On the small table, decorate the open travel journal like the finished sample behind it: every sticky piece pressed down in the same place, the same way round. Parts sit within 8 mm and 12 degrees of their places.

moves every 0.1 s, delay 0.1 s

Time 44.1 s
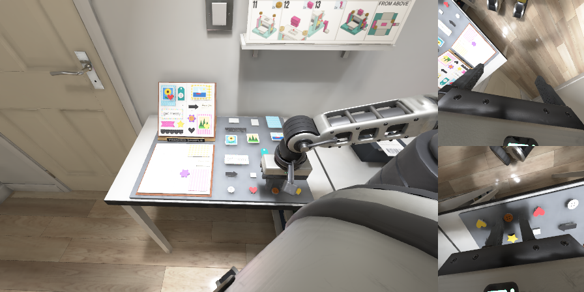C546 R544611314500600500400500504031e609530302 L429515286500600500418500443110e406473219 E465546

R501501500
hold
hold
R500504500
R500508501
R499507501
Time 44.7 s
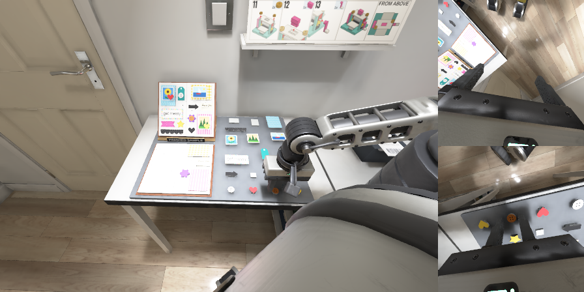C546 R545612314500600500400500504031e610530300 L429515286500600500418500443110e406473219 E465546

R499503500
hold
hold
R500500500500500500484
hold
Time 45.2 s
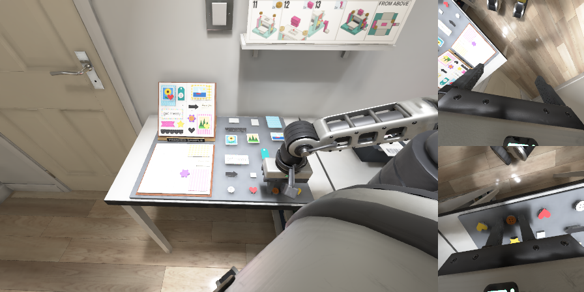C546 R545614314500600500400500504029e609530302 L429515286500600500418500443110e406473219 E465546

hold
hold
R500500500500500500495
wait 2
R500495500
R498490501
R487488503
R473489506
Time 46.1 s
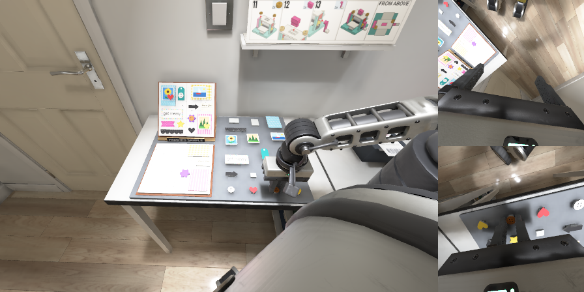C546 R544612314500600500400500504019e610530301 L429515286500600500418500443110e406473219 E465546

R459493509
R450498511
R446500512
R445500512
R445500512
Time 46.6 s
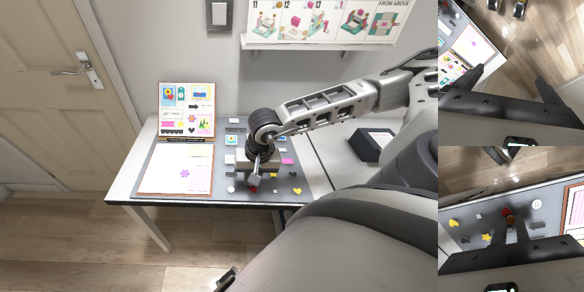C546 R523609319501600500400501504019e591530323 L429515286500600500418500443110e407473219 E465546

R445500512e444498527
R446500512
R446500512
R446500512
R447500512
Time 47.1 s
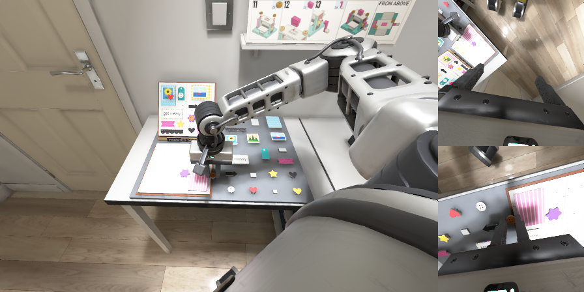C546 R494609326501600500400501504019e561530336 L429515286500600500418500443110e407473219 E465546

R455504510
R466507507
R482505504
R494502501
hold
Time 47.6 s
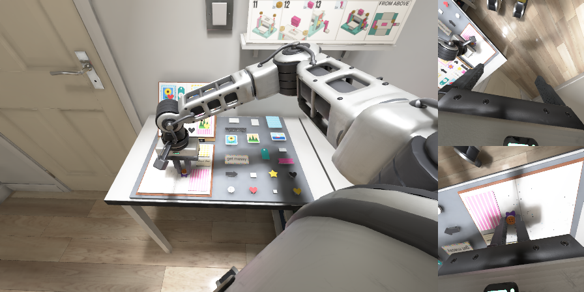C546 R473611330501600500400501504019e541533338 L429515286500600500418500443110e407473219 E465546

R501500500
hold
hold
hold
R500500501
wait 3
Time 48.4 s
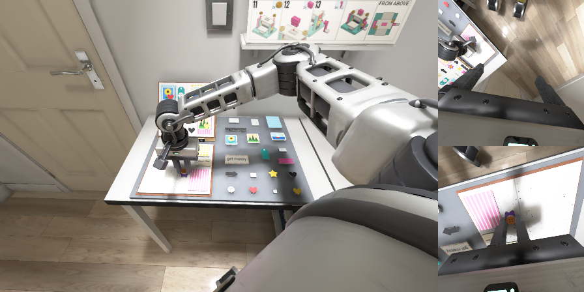C546 R473611331500600500400500504019e541533338 L429515286500600500418500443110e406473219 E465546

R501502500
R501504500
R501504500
R500503500500500500510
R499501500500500500507
hold
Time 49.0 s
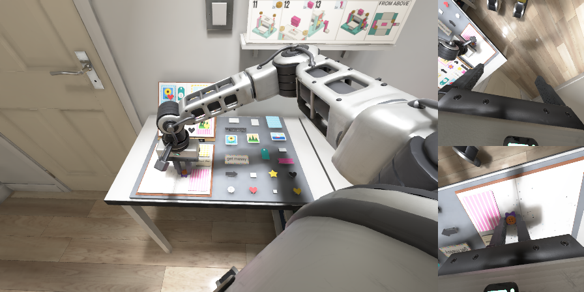C546 R474612331500600500400500504029e541534338 L429515286500600500418500443110e406473219 E465546

R500496500
R500493500
hold
R500498500
hold
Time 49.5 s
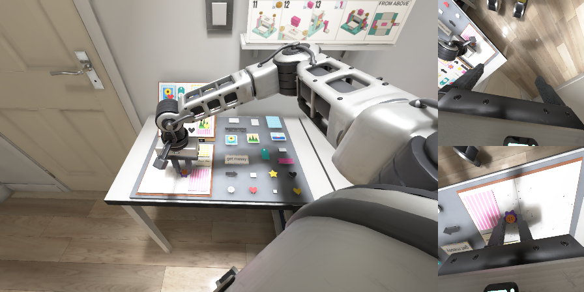C546 R473610331500600500400500504026e541533338 L429515286500600500418500443110e406473219 E465546

R500500500500500500474
hold
hold
hold
R500503500
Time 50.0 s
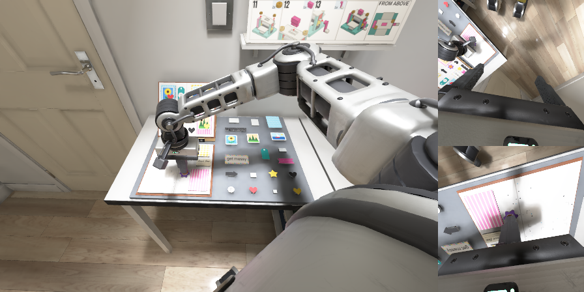C546 R473610331500600500400500504000e541533338 L429515286500600500418500443110e406473219 E465546

R500507500
R501508500
hold
hold
hold
R501499500
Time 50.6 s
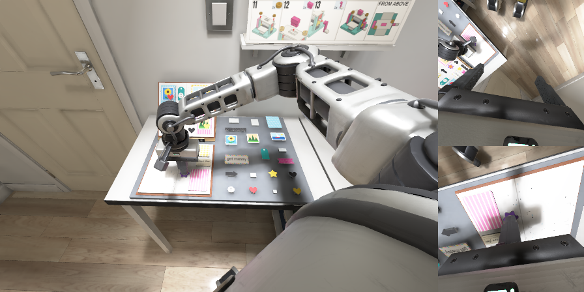C546 R473612331500600500400500504000e541534338 L429515286500600500418500443110e406473219 E465546

R503494500500500500510
R513491500
R526491500500500500518
R541496501e541492499
R551499501500500500508e550493495
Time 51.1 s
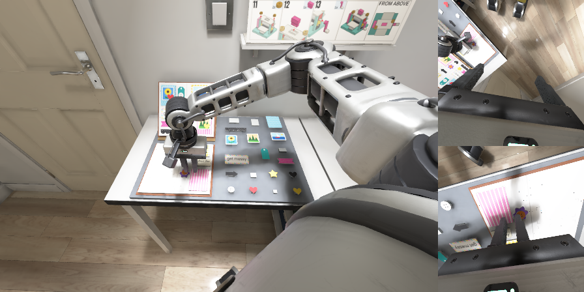C546 R481609331500600500400500504018e547532338 L429515286500600500418500443110e407473219 E465546

R555500500e555495491 Le500500500
R556500500500500500509e555495486
R556500501
R555499501500500499508
R556500500
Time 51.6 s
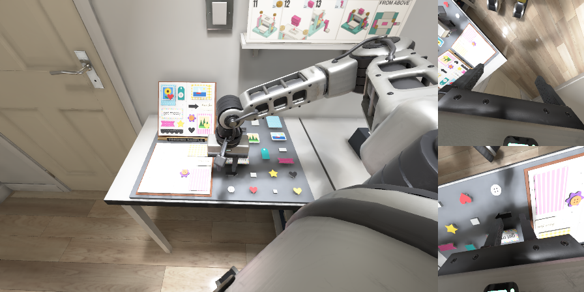C546 R511608331499600500400499504043e576529331 L429515286500600500418500443110e407473219 E465546

R556500500
R555500501
R554501501
R546506500
R535509500
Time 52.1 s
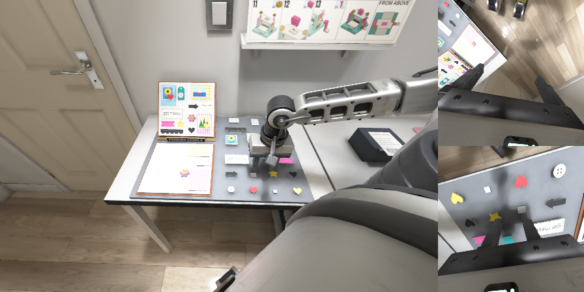C546 R540609331500600501400500504043e602529312 L429515286500600500418500443110e406473219 E465546

R519507501
R507503501
hold
hold
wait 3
R499500500
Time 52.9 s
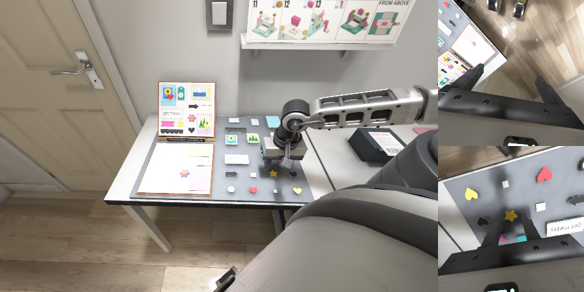C546 R547611331500600500400500504043e608530304 L429515286500600500418500443110e407473219 E465546

hold
hold
hold
R500504500
R499508500499500501500
R499507500
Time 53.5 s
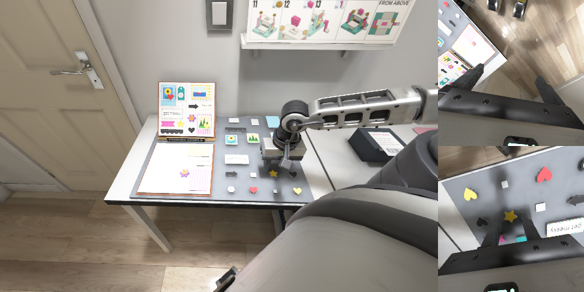C546 R546612331500600500400500504043e608530304 L429515286500600500418500443110e407473219 E465546

R500503500500500500500
R500501500
hold
R500500500
R500500500500500500482
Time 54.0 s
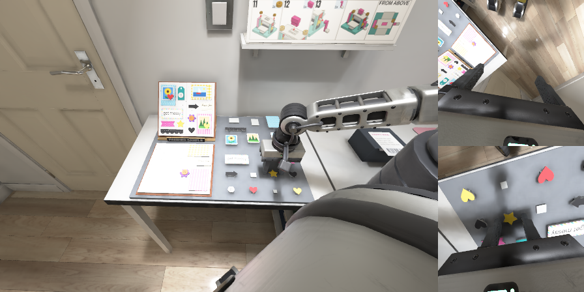C546 R546614331500600500400500504043e607530305 L429515286500600500418500443110e407473219 E465546

hold
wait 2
R499500500500500501495
hold
hold
R500495500
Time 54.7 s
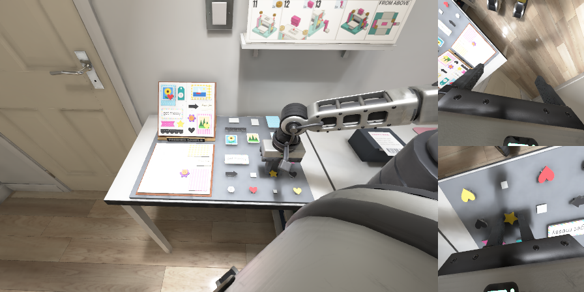C546 R546614331500600500400500504029e607530305 L429515286500600500418500443110e407473219 E465546

R498489500
R487487499
R473489498
R459494497
R449498497
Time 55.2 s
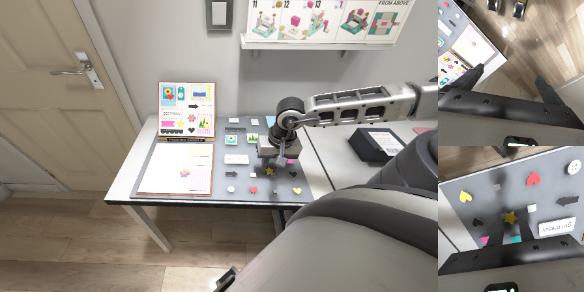C546 R541609330500600500400500504029e605529308 L429515286500600500418500443110e406473219 E465546

R445500497e451497545
R445500496
R445499497500500500500
R445500496
R445500496
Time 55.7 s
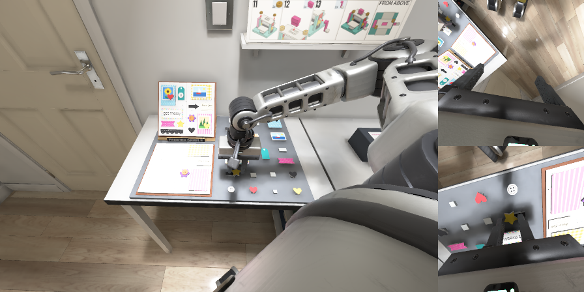C546 R512608329500600500400500504029e580529330 L429515286500600500418500443110e407473219 E465546

R445500496
R445500496
R445499497
R445500497e447500503
R446501496e447502498
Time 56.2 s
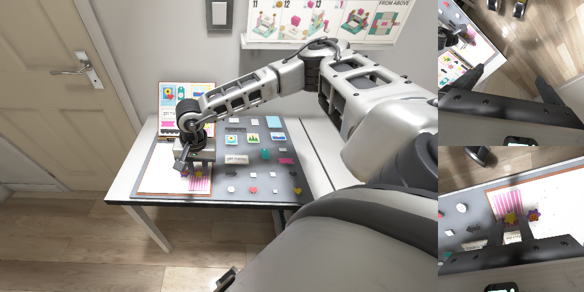C546 R483608327501600500400501504029e550531338 L429515286500600500418500443110e407473219 E465546

R454503497 Le499498500
R466506498
R482506499
hold
R500500500
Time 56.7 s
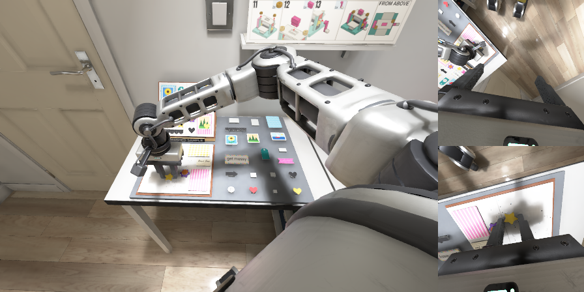C546 R462610326500600500400500504029e530534336 L429515286500600500418500443110e407473219 E465546

hold
hold
hold
R500505500500501500500
R500509500
R500508500
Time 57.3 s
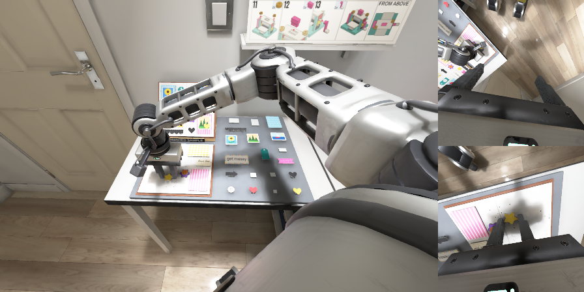C546 R462611326500600500400500505029e530534336 L429515286500600500418500443110e406473219 E465546

R501504500500500500510
R501502500500500500506
hold
hold
R500499500
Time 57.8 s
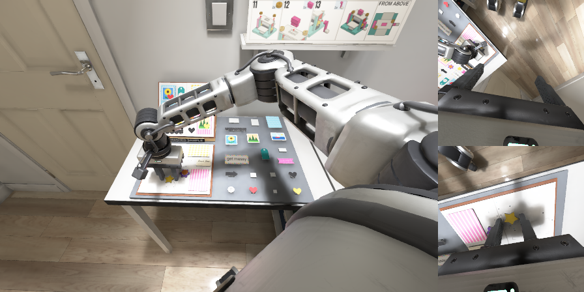C546 R462614326500600500400500505035e530535336 L429515286500600500418500443110e406473219 E465546

R500496500
R500493500
R500494499
R500497498
R499500498
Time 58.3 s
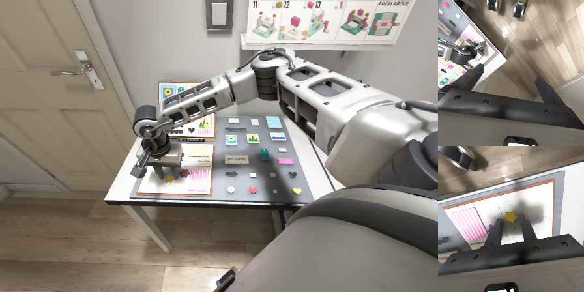C546 R462611326500600500400500505035e530534336 L429515286500600500418500443110e406473219 E465546

R499500499
hold
R500500500500500500465
hold
hold
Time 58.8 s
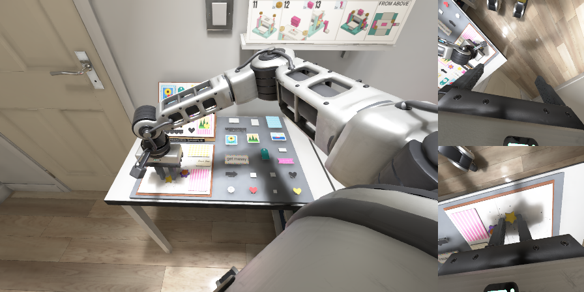C546 R462611325500600500400500505009e530534336 L429515286500600500418500443110e406473219 E465546

hold
R500501500
R500505500
R500508500
R501507500
hold
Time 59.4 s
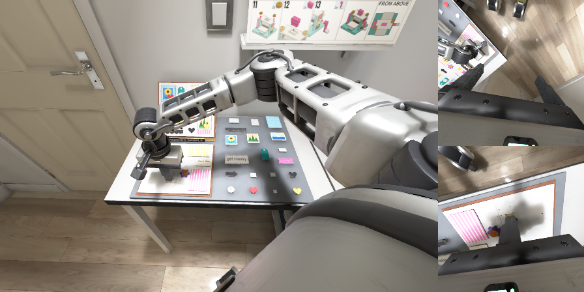C546 R462613325500600500400500505000e530535336 L429515286500600500418500443110e406473219 E465546

hold
R501499500
R502493501500500500510
R511489507
R522488515500500500515e523488505
R534493524
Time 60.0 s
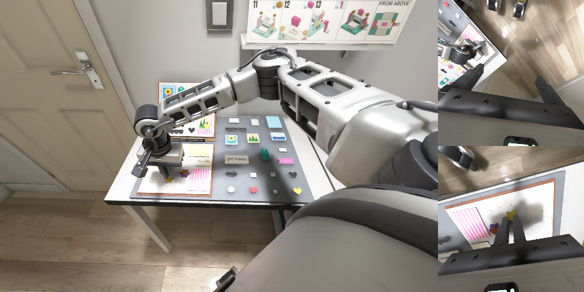C546 R464610326500600500400500505010e532534337 L429515286500600500418500443110e407473219 E465546

R542498529500499500507
R547500531
R547500532500500500508
R546500532
R546500531500500499508
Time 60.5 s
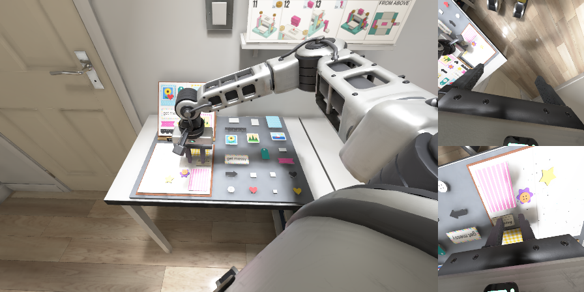C546 R486608341499600500400499504032e554530337 L429515286500600500418500443110e406473219 E465546

R546500531
R546500531500500500508
R546501532500500500500e532495489
R546501531500500500507
R546500532
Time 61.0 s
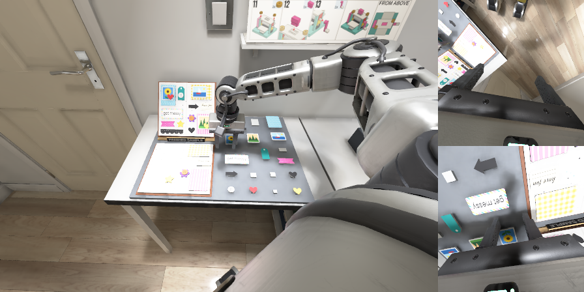C546 R510609357499600500400499504048e574529332 L429515286500600500418500443110e406473219 E465546

R546500531500500499508
R546500531
R546500531500500500508
R546501532
R546503532
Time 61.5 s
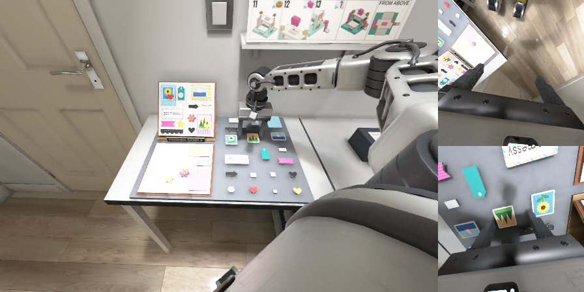C546 R535608374500600499400500504071e584530327 L429515286500600500418500443110e406473219 E465546

R546503531
R545501530
R538503526
R528506520e491501505
R515506511501499499500e494500503
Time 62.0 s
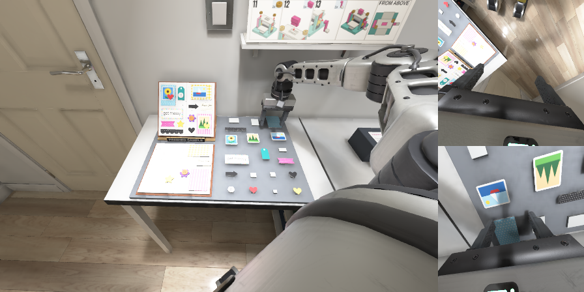C546 R559610390499600499400499504071e585532327 L429515286500600500418500443110e406473219 E465546

hold
hold
hold
R500504501
R500508501
